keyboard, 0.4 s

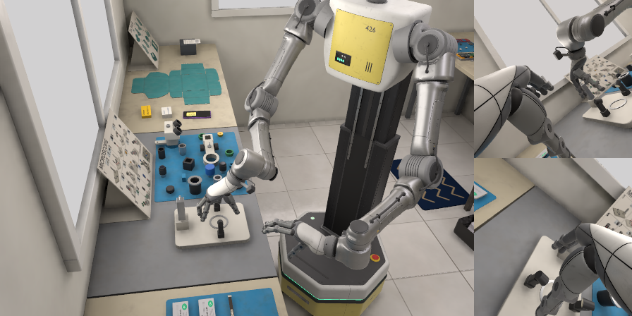R -53 1016 1054, 5 100 1, -99 5 -11, 104, tips 9 -10 133, 25 110 135, 6 112 135, -11 43 71. L 140 964 891, -69 67 27, 62 74 -25, 104, tips 9 10 133, 25 -112 135, 6 -113 135, -11 -113 131. Base. Camera 1891, 0 59 81, 100 -1 0

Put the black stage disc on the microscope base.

R> d7 r23 w39 q5 x25 thumb 2 14 0 index 0 -12 0 middle 0 -10 0
